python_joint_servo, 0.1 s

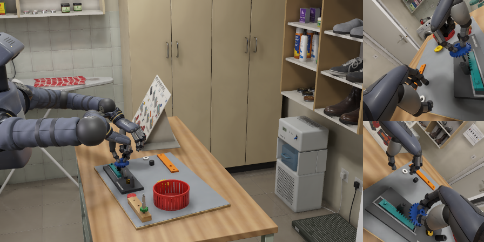R joints 97 26 -103 120 50 -72 84, 477 1 93, 5 -1 -100, 94 34 4, 7, tips 16 34 124, 24 56 125, 6 55 126, -10 43 56, -22 42 51. L joints 57 58 -63 115 65 -44 11, 536 143 78, 18 -18 -97, -69 68 -26, 45, tips 15 -17 124, 21 -77 126, 4 -77 125, -12 -78 122, -27 -80 109. Torso joints 674. Base. Camera 399 -1708 828, 18 93 -32, 98 -19 -1
right.servo_j([1.691, 0.450, -1.797, 2.097, 0.874, -1.255, 1.468])
right.gripper.move(0.007)
right.move_thumb(0.016, 0.034, 0.124)
right.move_index(0.024, 0.056, 0.125)
right.move_middle(0.006, 0.055, 0.126)
right.move_ring(-0.010, 0.043, 0.056)
right.move_little(-0.022, 0.042, 0.051)
left.servo_j([0.989, 1.004, -1.102, 2.005, 1.133, -0.768, 0.193])
left.gripper.move(0.045)
left.move_thumb(0.015, -0.017, 0.124)
left.move_index(0.021, -0.077, 0.126)
left.move_middle(0.004, -0.077, 0.125)
left.move_ring(-0.012, -0.078, 0.122)
left.move_little(-0.027, -0.080, 0.109)
torso.move(0.674)
base.move(0.000, 0.000, 0.000)

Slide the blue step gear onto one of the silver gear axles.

right.servo_j([1.687, 0.449, -1.799, 2.096, 0.869, -1.254, 1.469])
right.gripper.move(0.000)
right.move_thumb(0.015, 0.044, 0.121)
right.move_index(0.023, 0.052, 0.124)
right.move_middle(0.006, 0.050, 0.123)
right.move_ring(-0.011, 0.042, 0.056)
right.move_little(-0.021, 0.042, 0.052)
left.move_thumb(0.015, -0.016, 0.124)
